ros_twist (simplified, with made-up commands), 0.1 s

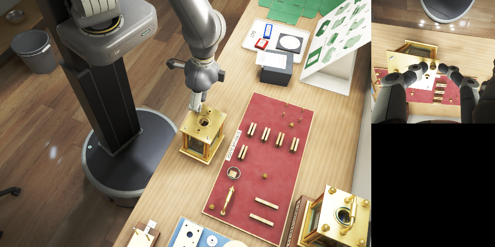R 451 41 167, 0 0 -100, -36 93 0, 21, tips 0 -23 176, 30 124 157, 0 21 178, -30 123 158. Base. Camera 799 -410 885, -38 41 -83, 75 66 -1

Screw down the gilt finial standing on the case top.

twist: {linear: {x: -0.005, y: 0.003, z: 0.001}, angular: {x: 0.00, y: 0.00, z: 2.00}}
gripper: {position: 0.021}
thumb: {thumb_x: 0.000, thumb_y: 0.000, thumb_z: 0.000}
index: {index_x: 0.000, index_y: 0.000, index_z: 0.000}
middle: {middle_x: 0.000, middle_y: 0.000, middle_z: 0.000}
ring: {ring_x: 0.000, ring_y: 0.000, ring_z: 0.000}
cmd_vel: {linear: {x: 0.000, y: 0.000}, angular: {z: 0.00}}
